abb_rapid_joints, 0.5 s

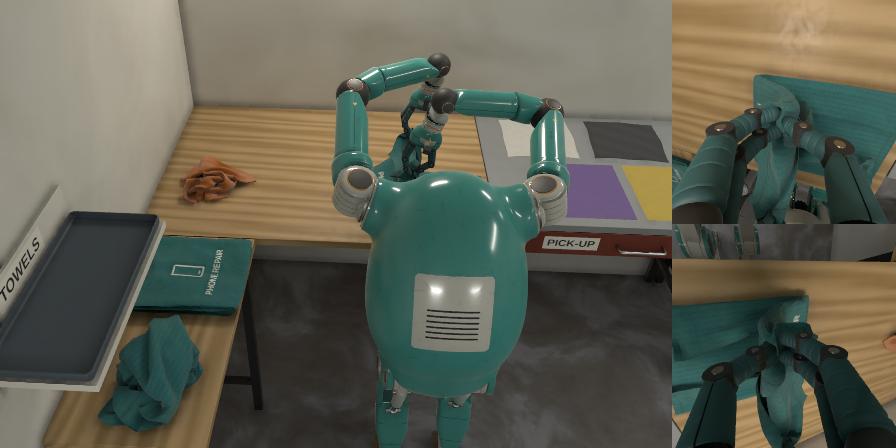R joints 121 41 -62 116 102 -81 14, 354 79 985, -2 31 -95, 0 95 31, 0, tips 0 -16 145, 12 2 146, -12 0 146. L joints 132 38 -86 70 -78 103 -30, 567 68 986, 1 25 -97, 1 -97 -25, 0, tips 0 6 144, 12 -12 145, -12 -8 147. Torso joints 387. Base. Camera -1247 204 2074, 77 4 -63, 6 -100 0
T_ROB_R: MoveAbsJ [120.8,40.8,-62.1,115.7,101.7,-81.4,13.6], vmax, fine, tool0;
T_ROB_R: g_MoveTo 0.4;
T_ROB_R: Set_thumb [0.0,-16.3,145.1];
T_ROB_R: Set_index [11.5,2.2,145.8];
T_ROB_R: Set_middle [-11.5,0.1,146.2];
T_ROB_L: MoveAbsJ [131.9,38.0,-86.1,70.3,-78.1,103.0,-30.4], vmax, fine, tool0;
T_ROB_L: g_MoveTo 0.0;
T_ROB_L: Set_thumb [0.0,6.1,144.4];
T_ROB_L: Set_index [11.5,-12.2,145.1];
T_ROB_L: Set_middle [-11.5,-7.8,146.9];
Set_torso [386.9];
Set_base [0.0,0.0,0.0];

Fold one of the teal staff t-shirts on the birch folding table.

T_ROB_R: g_MoveTo 0.0;
T_ROB_R: Set_thumb [0.0,8.3,132.9];
T_ROB_R: Set_index [11.5,-15.1,136.4];
T_ROB_R: Set_middle [-11.5,-18.3,136.0];
T_ROB_L: MoveAbsJ [131.9,38.1,-86.1,70.3,-78.1,103.0,-30.3], vmax, fine, tool0;
T_ROB_L: Set_thumb [0.0,-17.2,130.9];
T_ROB_L: Set_index [11.5,4.4,138.1];
T_ROB_L: Set_middle [-11.5,12.6,136.4];
Set_base [0.0,-21.6,0.0];
